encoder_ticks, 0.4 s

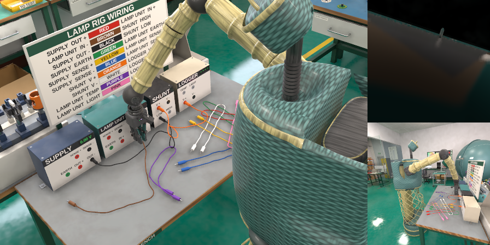R joints 115 15 28 96 -62 -37 65, 773 -119 833, 5 -2 -100, -18 -98 1, 13. Torso joints 700. Base. Camera -321 911 2064, 50 -61 -62, -81 -58 -8
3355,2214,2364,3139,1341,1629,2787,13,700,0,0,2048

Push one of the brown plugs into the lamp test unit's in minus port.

3355,2211,2362,3133,1340,1633,2788,0,700,0,0,2048
